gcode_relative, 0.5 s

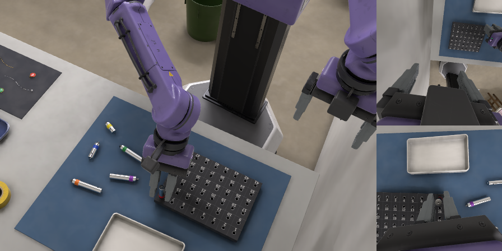R 629 103 53, 40 11 -91, 27 -96 1, 23. L 479 338 319, 0 0 -100, 0 -100 0, 94. Camera 954 305 912, -49 -23 -84, -51 86 6

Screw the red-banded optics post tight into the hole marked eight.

T1 G91 G1 X-1.2 Y0.4 Z0.5 A0.1 B-0.2 C51.7 S23.4
T2 G91 G1 X-0.2 Y0.3 Z0.0
